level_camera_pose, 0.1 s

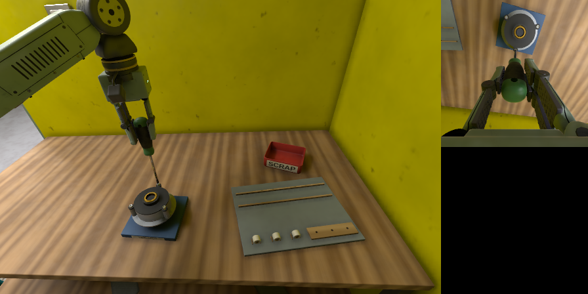R -203 259 432, 0 100 0, -99 0 -12, 31. Base. Camera 511, -3 58 81, 100 6 0
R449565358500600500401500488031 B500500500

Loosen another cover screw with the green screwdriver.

R449566358500600500400500508022
